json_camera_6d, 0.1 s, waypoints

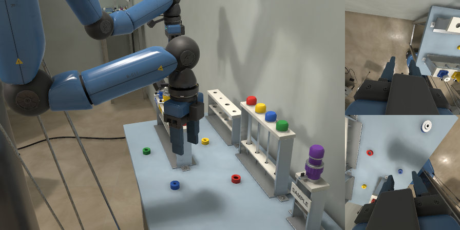R 32 70 813, 5 90 43, -62 37 -70, 51. L 5 -247 1361, 4 91 42, 17 41 -90, 40. Base. Camera 584, -4 -90 -43
{"right": {"position": [0.032, 0.070, 0.813], "rotation": [0.787, 0.233, -0.571, -0.615, 0.368, -0.697], "gripper": 0.051}, "left": {"position": [0.005, -0.247, 1.361], "rotation": [0.984, -0.110, 0.141, 0.174, 0.409, -0.896], "gripper": 0.040}, "base": [0.000, 0.000, 0.000]}

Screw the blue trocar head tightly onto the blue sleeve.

{"right": {"position": [0.040, 0.105, 0.771], "rotation": [0.874, 0.170, -0.456, -0.484, 0.392, -0.783], "gripper": 0.051}, "left": {"position": [0.005, -0.247, 1.361], "rotation": [0.984, -0.110, 0.141, 0.174, 0.410, -0.896], "gripper": 0.040}, "base": [0.000, 0.000, 0.000]}
